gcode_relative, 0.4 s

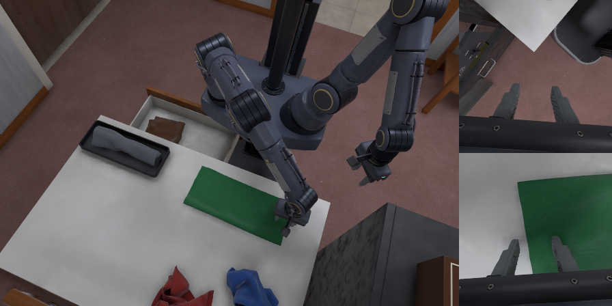R 400 207 822, 0 -4 -100, -1 -100 4, 47. L 244 365 1023, 0 0 -100, -82 -57 0, 45. Base. Camera 800 98 1940, -45 -13 -88, -36 93 5

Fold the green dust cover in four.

T1 G91 G1 X-0.5 Y-0.3 Z-9.2
